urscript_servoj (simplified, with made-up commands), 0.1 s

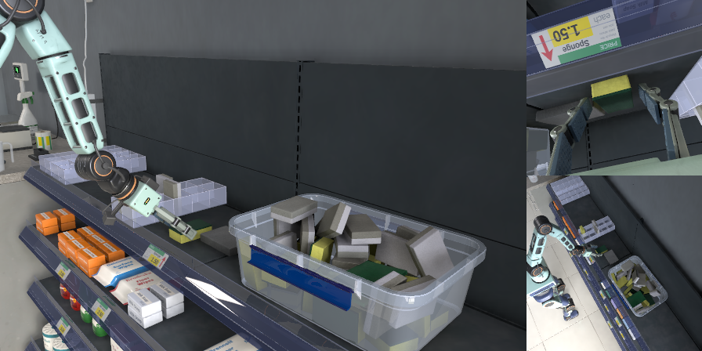R joints -16 29 -15 139 -6 -33 12, 538 6 34, 71 0 -70, 1 100 0, 83. Torso joints 438. Camera -30 -952 480, 64 72 -27, 75 -67 1
servoj([-0.2713, 0.5028, -0.2675, 2.4344, -0.1108, -0.5788, 0.2162])
rq_move(101)
set_torso([0.438])

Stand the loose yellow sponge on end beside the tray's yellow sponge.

servoj([-0.2707, 0.5010, -0.2678, 2.4348, -0.1119, -0.5769, 0.2161])
rq_move(172)
